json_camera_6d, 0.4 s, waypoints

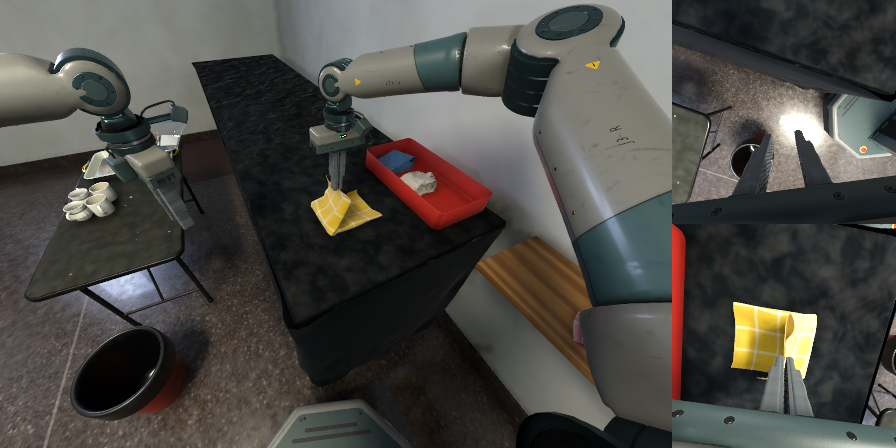R 1 -110 677, -3 70 71, -89 31 -34, 3. L -331 -14 516, 0 70 72, 80 43 -42, 34. Base. Head -6 46. Camera 524, 0 -69 -72
{"right": {"position": [0.001, -0.110, 0.677], "rotation": [0.465, 0.638, -0.614, -0.885, 0.314, -0.343], "gripper": 0.003}, "left": {"position": [-0.331, -0.014, 0.516], "rotation": [0.600, -0.575, 0.557, 0.800, 0.432, -0.416], "gripper": 0.034}, "base": [0.000, 0.000, 0.000], "head": [-0.099, 0.799]}

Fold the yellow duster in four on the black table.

{"right": {"position": [0.048, -0.112, 0.711], "rotation": [0.464, 0.638, -0.614, -0.886, 0.327, -0.330], "gripper": 0.005}, "left": {"position": [-0.330, -0.014, 0.516], "rotation": [0.596, -0.579, 0.557, 0.803, 0.429, -0.414], "gripper": 0.034}, "base": [0.000, 0.000, -0.001], "head": [-0.101, 0.799]}
